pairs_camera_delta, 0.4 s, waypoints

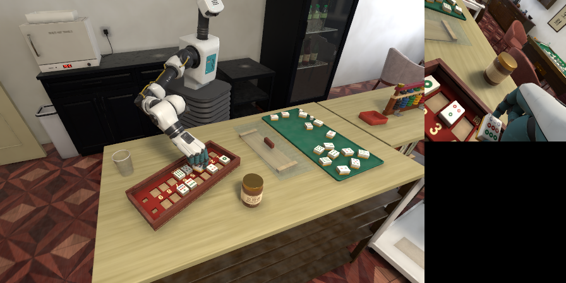R -49 84 773, 12 83 54, 84 20 -50, 21, tips 15 21 124, 15 70 125, 7 45 62, -10 43 56, -22 41 51. Base. Camera 611, -3 -80 -60

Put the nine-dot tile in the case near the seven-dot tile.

position x=-72 y=+35 z=-43 rotation rx=+0.0 ry=+10.1 rz=+7.8 grip=-15 thumb thumb_x=+1 thumb_y=+15 thumb_z=-3 index index_x=+2 index_y=-13 index_z=-3 middle middle_x=+0 middle_y=-1 middle_z=+1 ring ring_x=+0 ring_y=+0 ring_z=+0 little little_x=+0 little_y=+0 little_z=+0 | base forward=+0 left=+0 turn_left=+0.0
